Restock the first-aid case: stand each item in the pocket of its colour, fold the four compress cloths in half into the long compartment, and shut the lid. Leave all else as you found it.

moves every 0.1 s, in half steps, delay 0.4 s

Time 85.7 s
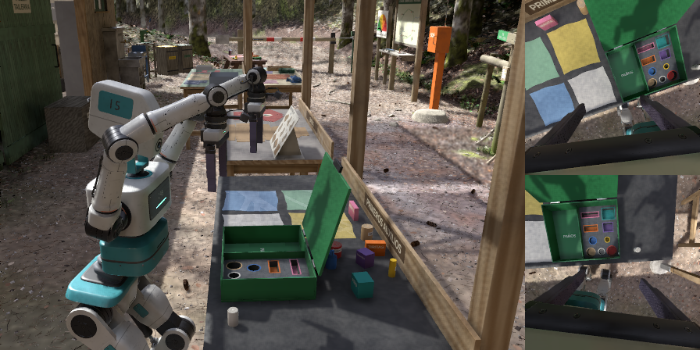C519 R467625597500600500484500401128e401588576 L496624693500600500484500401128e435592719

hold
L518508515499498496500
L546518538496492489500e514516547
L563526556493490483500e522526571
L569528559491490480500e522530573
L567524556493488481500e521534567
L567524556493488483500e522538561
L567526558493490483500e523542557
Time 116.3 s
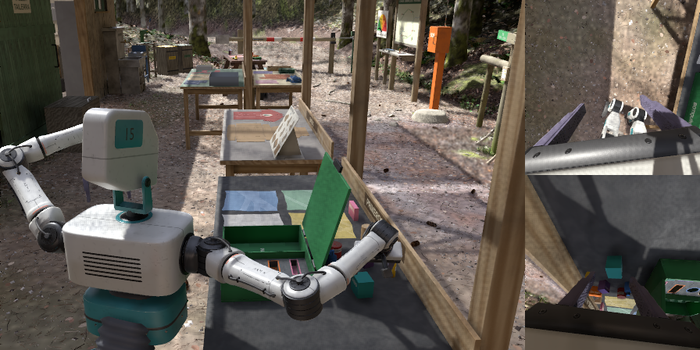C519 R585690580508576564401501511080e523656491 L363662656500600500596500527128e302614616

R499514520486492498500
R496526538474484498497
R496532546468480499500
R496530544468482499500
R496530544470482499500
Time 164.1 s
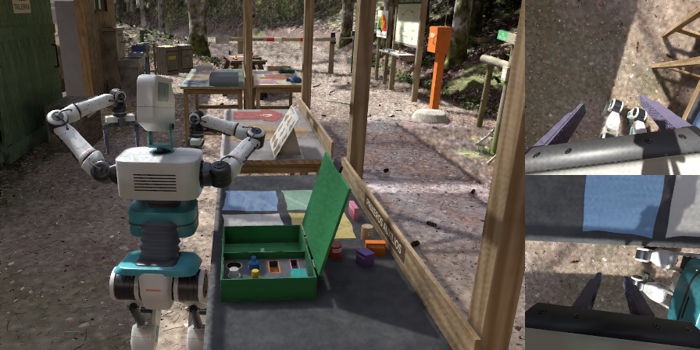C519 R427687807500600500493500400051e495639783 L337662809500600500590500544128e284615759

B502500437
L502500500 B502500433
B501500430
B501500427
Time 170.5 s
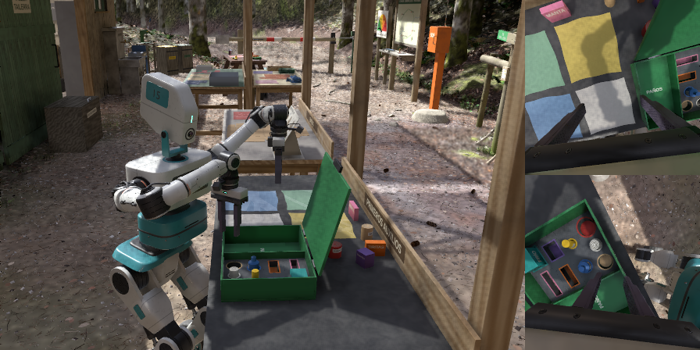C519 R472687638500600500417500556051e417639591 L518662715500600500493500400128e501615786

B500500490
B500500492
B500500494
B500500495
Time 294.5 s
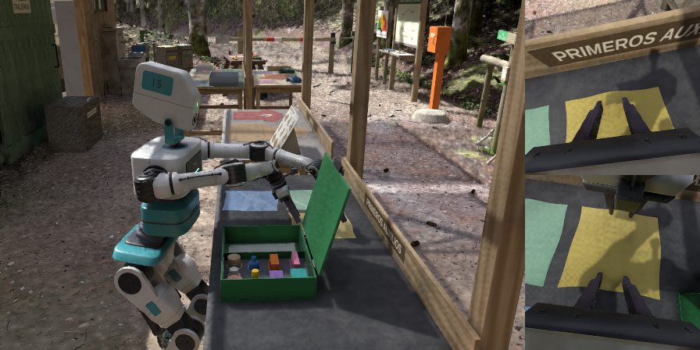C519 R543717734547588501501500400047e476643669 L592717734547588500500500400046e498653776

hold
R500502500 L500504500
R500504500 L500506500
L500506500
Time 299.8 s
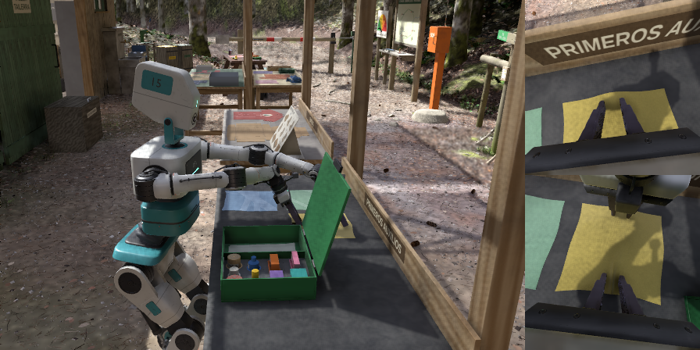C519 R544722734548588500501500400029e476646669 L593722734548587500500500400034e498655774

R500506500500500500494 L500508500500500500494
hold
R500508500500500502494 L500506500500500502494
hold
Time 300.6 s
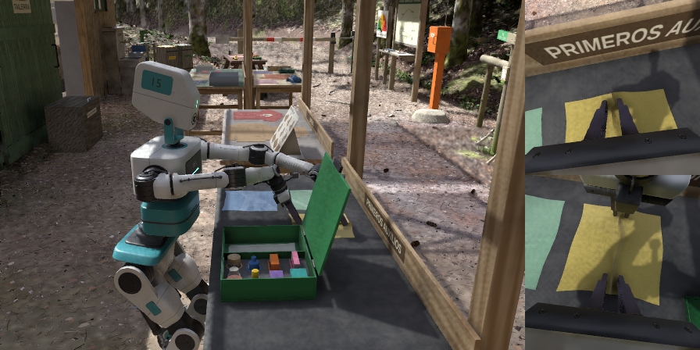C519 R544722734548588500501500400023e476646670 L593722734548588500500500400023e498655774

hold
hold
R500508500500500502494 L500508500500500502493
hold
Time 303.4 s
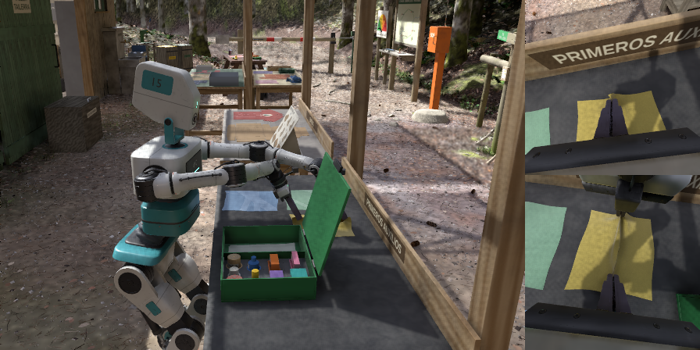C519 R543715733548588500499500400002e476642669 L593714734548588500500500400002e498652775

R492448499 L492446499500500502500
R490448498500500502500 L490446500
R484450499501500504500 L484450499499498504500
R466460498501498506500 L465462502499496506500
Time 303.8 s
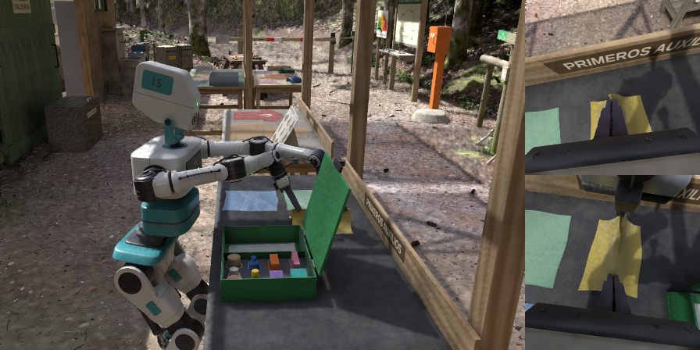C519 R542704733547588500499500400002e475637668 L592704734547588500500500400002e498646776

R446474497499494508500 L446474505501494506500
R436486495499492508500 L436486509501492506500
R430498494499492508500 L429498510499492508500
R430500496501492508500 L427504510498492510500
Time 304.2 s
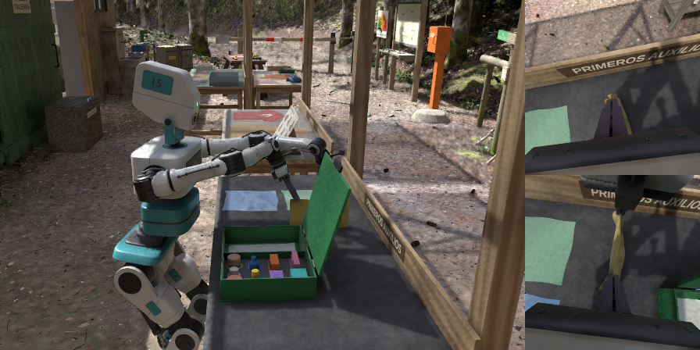C519 R540693733545589500500500400002e474631667 L589693734545589500501500400002e498640777

R428502496501492508500 L427504510500492510500
R428502494498492510500 L428502508501492508500
R430500494498492510500 L428502508499492508500
R430500496499492508500 L427502510498490510500
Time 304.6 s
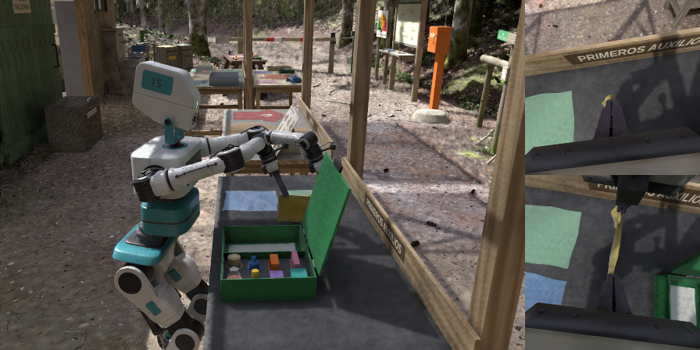C519 R527689732541591502505500400002e474626661 L576689735542591502506500400002e496637787

R430502496499492508500 L427502510498490510500
R430502496498492510500 L427500510499492508500
R430502496498492510500 L427502510499492508500
R430500494498492510500 L428502508499492508500
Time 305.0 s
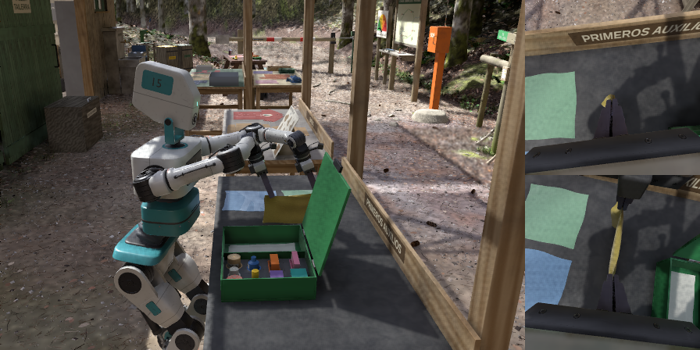C519 R511689731535593504511500401002e473624655 L560689737536593504511500401002e494637796

R436500495499492508500 L434502509499492508500
R460500497499496506500 L459502505499494506500
hold
L500502500
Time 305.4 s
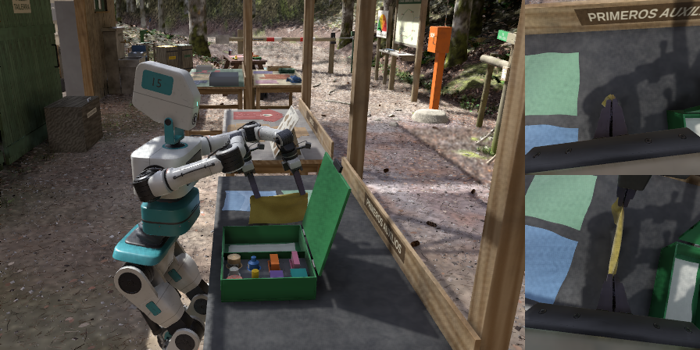C519 R495689731530595505517500401002e473623652 L544689739531595505518500402002e491636802

R500502500
hold
hold
hold
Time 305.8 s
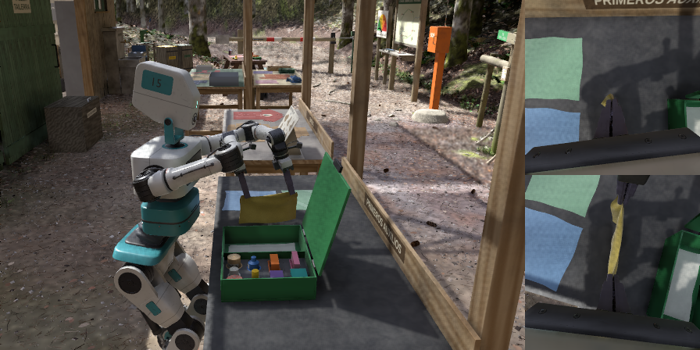C519 R487689730526596506520500402002e472622651 L535689740527596506521500402002e490636805

hold
hold
hold
hold
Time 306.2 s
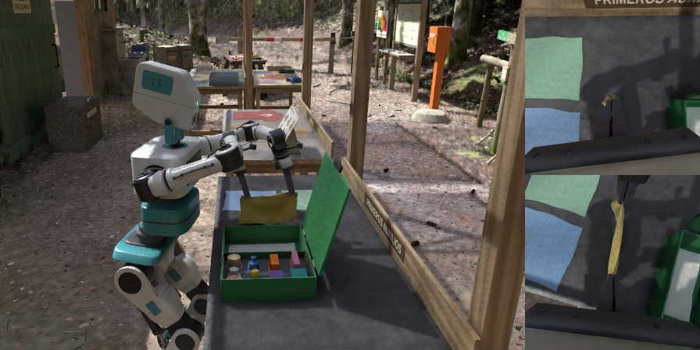C519 R487689730526596506520500402002e473622651 L535689740527596506521500402002e490636805

hold
hold
hold
hold
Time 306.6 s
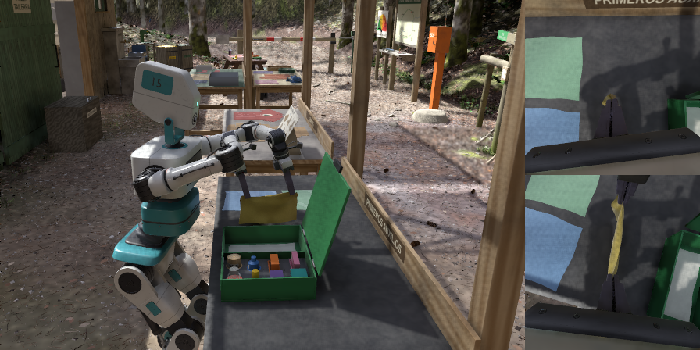C519 R487689730526596506520500402002e473622651 L535689740527596506521500402002e490636805

hold
hold
hold
B500500496
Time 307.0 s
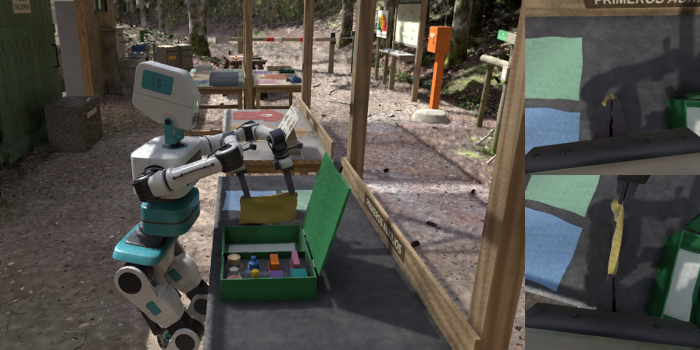C519 R487689730526596506520500402002e473622651 L535689740527596506521500402002e490636806

B500500482
L500500498 B500500465
B500500453
B500500452
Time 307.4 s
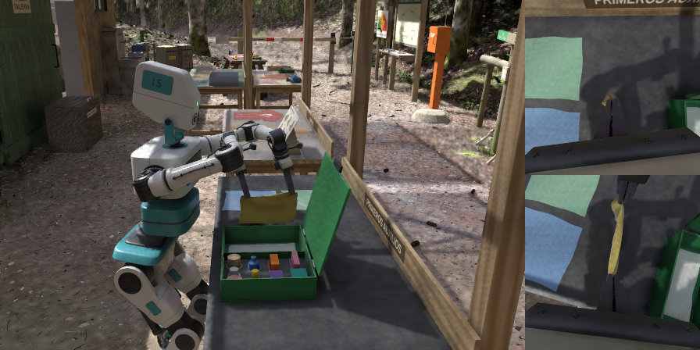C519 R487689730526596506520500402002e473622651 L535689740527596506521500402002e490636806

B500500462
B500500479
L502500502500500500500
hold
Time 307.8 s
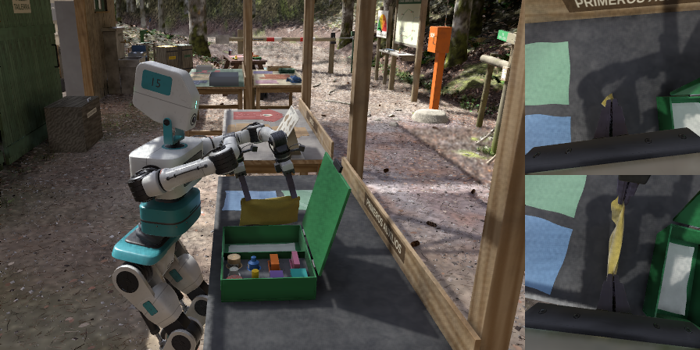C519 R488689722527596503511500401002e466622645 L537689727527596503512500401002e498636797

hold
L500500500
hold
hold
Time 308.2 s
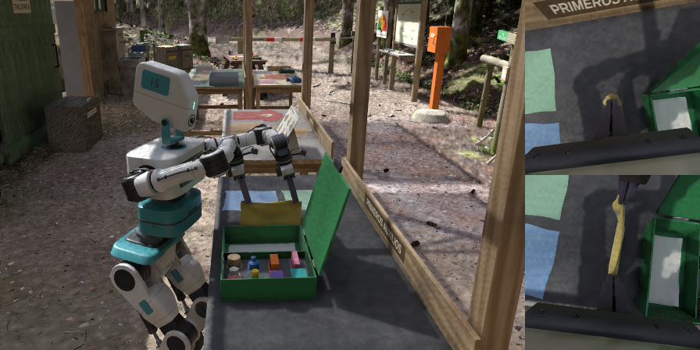C519 R488689715527596501504500400002e461622640 L537689717527596502505500400002e504636788

R500500500 L500500500
hold
hold
hold
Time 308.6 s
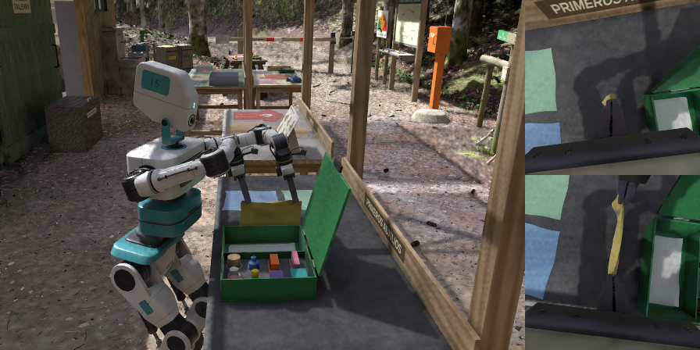C519 R488689715527596501504500400002e461622640 L537689717527596502505500400002e503636789

hold
hold
hold
hold
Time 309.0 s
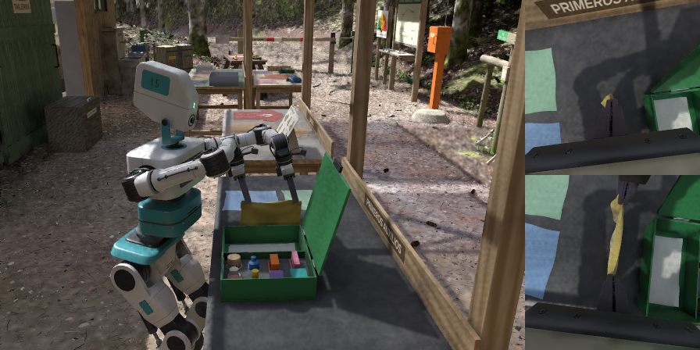C519 R488689715527596501504500400002e461622640 L537689717527596502505500400002e503636789

hold
hold
hold
hold
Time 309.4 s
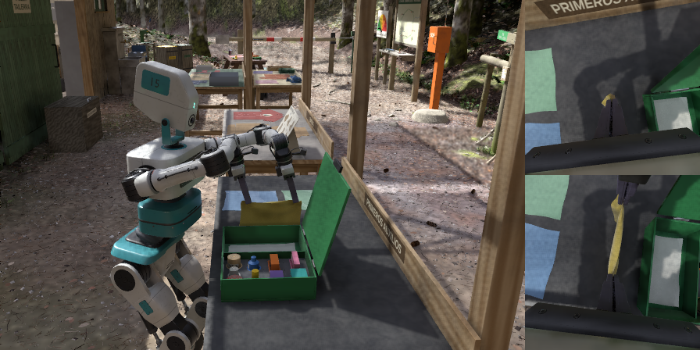C519 R488689715527596501504500400002e461622640 L537689717527596502505500400002e503636789

hold
hold
hold
hold
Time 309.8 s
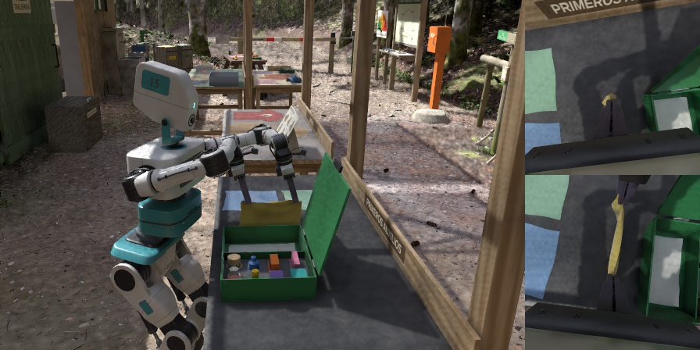C519 R488689715527596501504500400002e461622640 L537689717527596502505500400002e503636789

hold
hold
hold
hold
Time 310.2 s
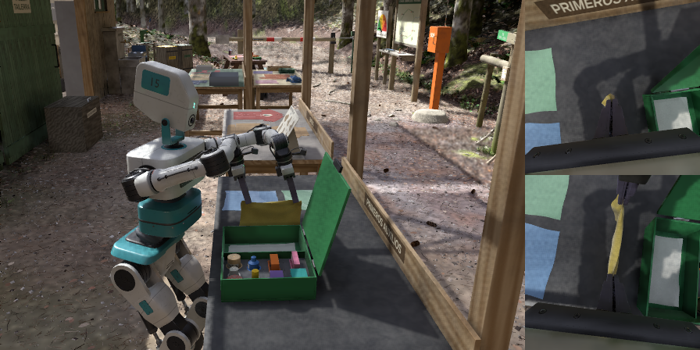C519 R488689715527596501504500400002e461622640 L537689717527596502505500400002e503636789

hold
hold
hold
hold
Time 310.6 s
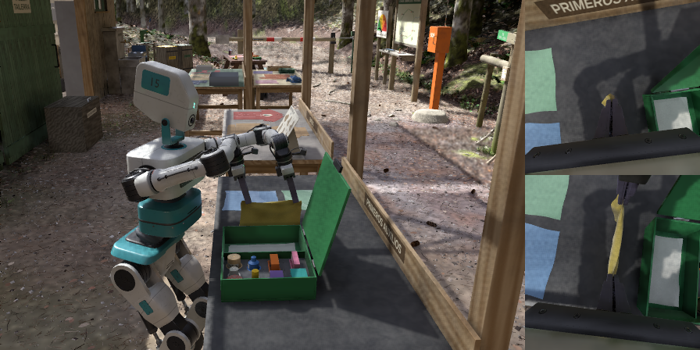C519 R488689715527596501504500400002e461622640 L537689717527596502505500400002e503636789

R485500481500498502500 L487500483501500496500
R472500465499498504500 L472500465499500494500
R467500456 L467498456499500492500
R467500456499500504500 L469498458501500494500
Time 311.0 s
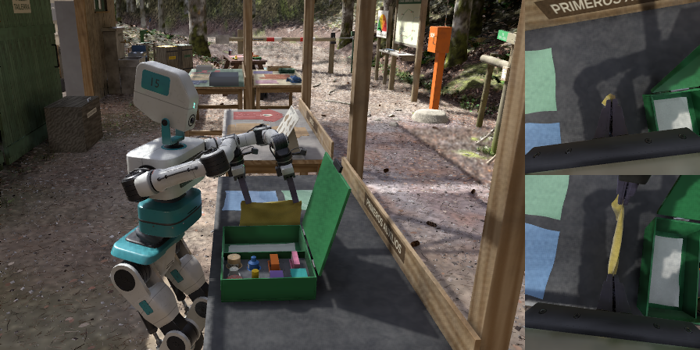C519 R488689715527596501504500400002e461622640 L537689717527596502505500400002e503636789

R469502454 L471502456501500494500
R474502449 L474502451
R482504442 L481504444498500498500
R490508439 L492508440498500498500
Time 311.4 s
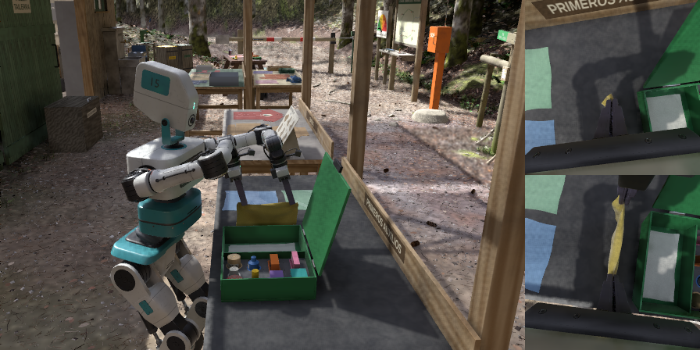C519 R483689709526597502505500400002e459622633 L532689711531595501505500400002e504636784

R498514439498500500500 L499514437501500496500
R502518440499500496500 L503518438501500496500
R502520440 L504520440499500494500
R502522440501500496500 L504522440499502494500
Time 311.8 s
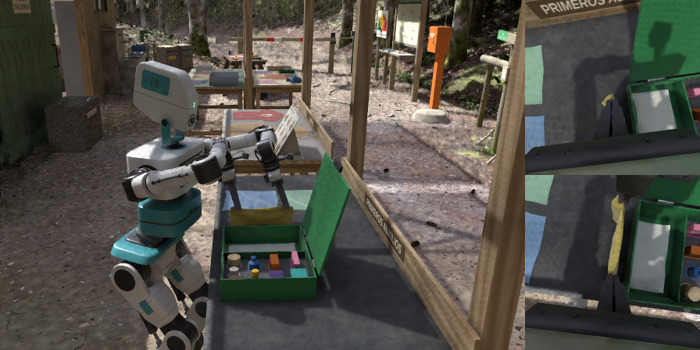C519 R477690698525597502505500400002e455623622 L527690701534594502505500400002e506634774

R503524446501500496500 L503524446499502496500
R502524452499500496500 L502524452499500496500
R503526460499500496500e471512467 L503526460
R502526466 L502526466
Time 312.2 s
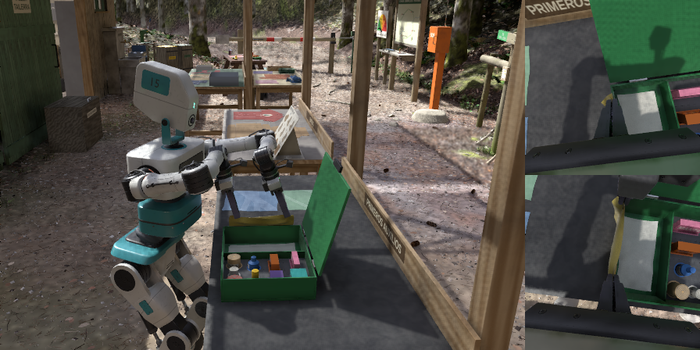C519 R477693684527596501505500400002e449627609 L527693687537593503506500400002e506635760

R501528468501500496500 L501526468498500498500
R501528468501500496500 L503528468501500496500
R501528468501500496500 L501530468
R501528470499500496500 L501528468498502498500
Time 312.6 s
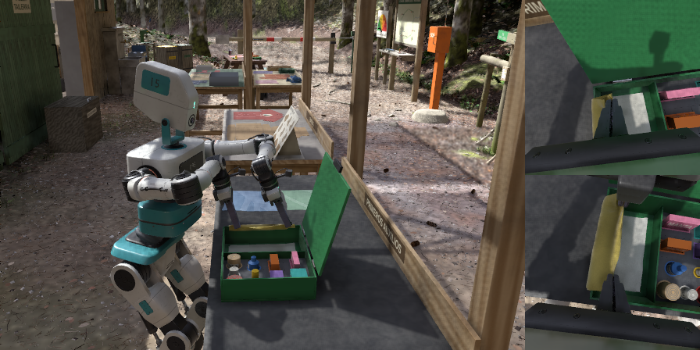C519 R478699674530595502505500400002e441631599 L527699676539592502506500400002e504638750

R501528470 L503528470
R501528470500500498500 L503528470498500498500
R501526472500500498500 L501526470
R500524474 L500522474500500498500
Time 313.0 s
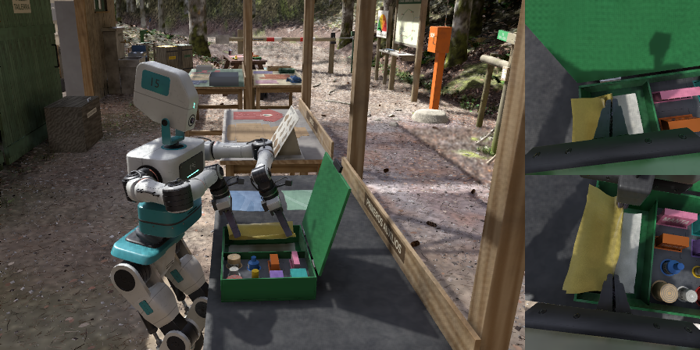C519 R478705666533595502506500400002e435636593 L527705669541591503506501400002e502641742

R502520476500500498500 L502520478
R502518478 L501518480
R499518480 L501518480
R501518482 L501518480
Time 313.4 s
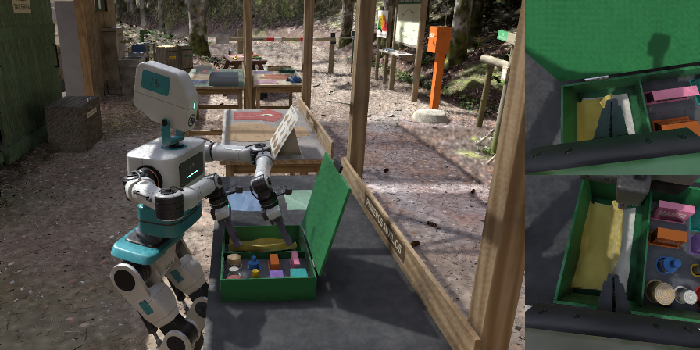C519 R479711660535594502505500400002e430640588 L528711662542591502505500400002e500645736

R500510488
L501502496
R500500500
hold
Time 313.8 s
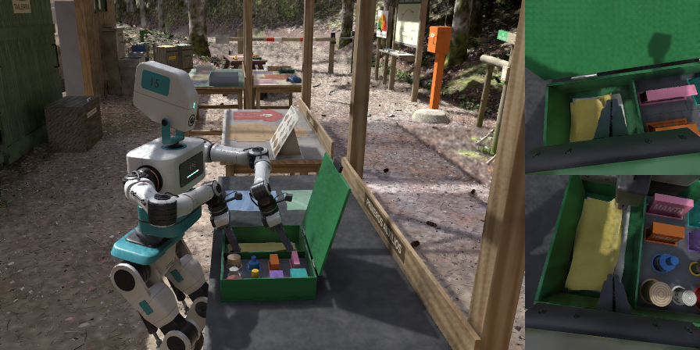C519 R479716655536593502506500400002e425643585 L528715658542591502505500400002e498647731

R500500500500500500522 L500500500500500500522
hold
hold
R500500500
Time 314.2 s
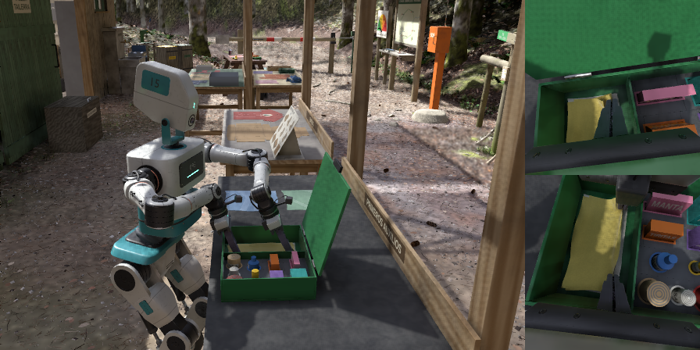C519 R479717653536593502506500400002e423644585 L528717656542591502505500400002e497648729

hold
hold
hold
hold
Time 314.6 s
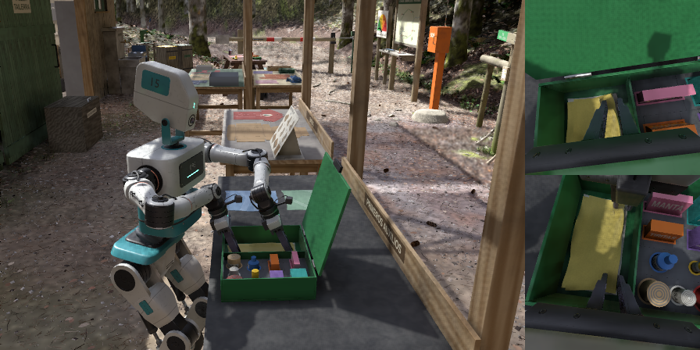C519 R479717653536593502506500400024e423644585 L528717656542591502505500400024e497648729

R498482502 L498482502500500502500
R495462503500502502503 L495464503499500504503
R498452512499502506500 L498452510501500506500
R501450520499500508507 L501450520501500508507
R503448527498500510500e532460524 L503448529500500510500
R504448533500500510504e534458528 L504448533500500512511
R506448536500500510500 L504448535498500512500
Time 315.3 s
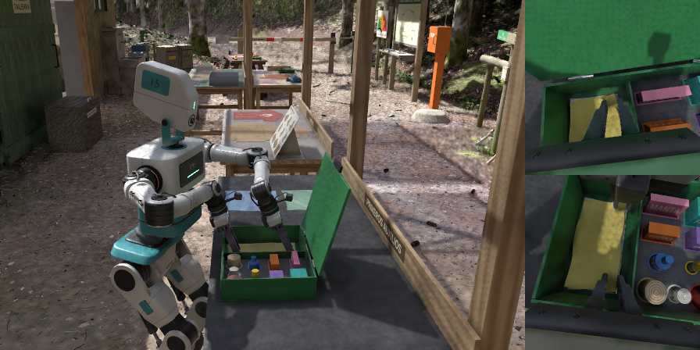C519 R478713654535594502505500400024e423642585 L528713656541591502505500400024e497646730

R505452531498500510500 L504452533500500510500
R503470521 L503470521501500506500
hold
R500500500502500500500
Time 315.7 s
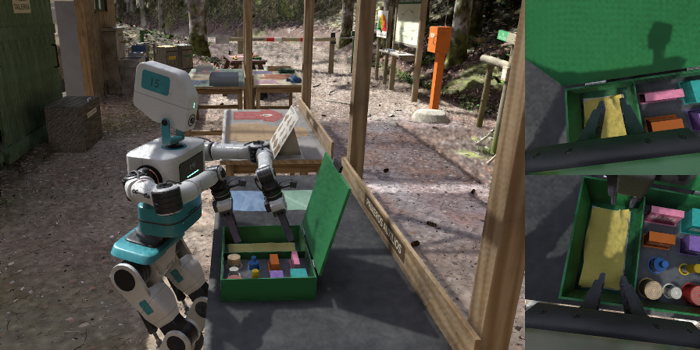C519 R479702660529596501505500400035e430634590 L528702662534594502505500400035e500640736

hold
R501500504500498500504 L501500506500498500504
R502498523500492500500 L502498537500492502500
R502494545500486502508 L502496569499484504508
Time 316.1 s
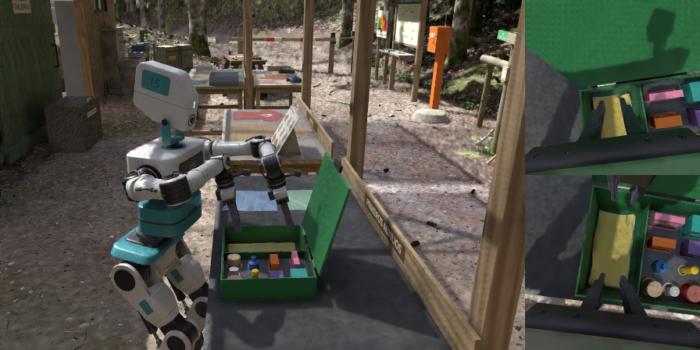C519 R479695664524597501505499400035e435629594 L529695667529596501505500400035e501637740

R505492556500482502500 L501494587499482504500
R505494556500482500505 L499494587499482504503
R507496556502482500500 L501496585501482504500
R511496555502480502500 L503496586501480504500
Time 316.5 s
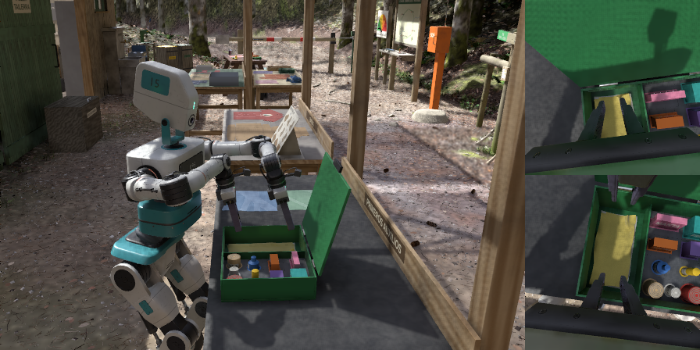C519 R480695666524597502507500400035e436629595 L529695670529596502508500400035e502637743

R520498546500476502500 L509498587499476504500
R528502539500472500500e524502528 L514500586500472502500
R534502536500470498500 L516504584502470502500
R539502535500470498500 L518504584502470502500
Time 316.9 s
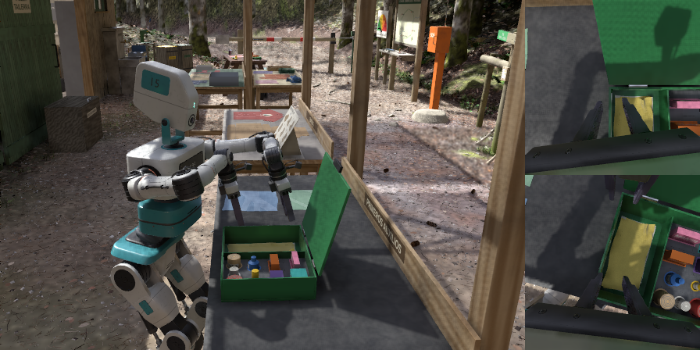C519 R481693678523597505521500402046e444628603 L529693689526596505521500402046e506637759

R543504536502470500500 L518504584500470502500
R545504536502470500500 L516504582500470502500
R544504538500470498500 L517504580500470502500
R546502538500470498500 L515504580500470502500
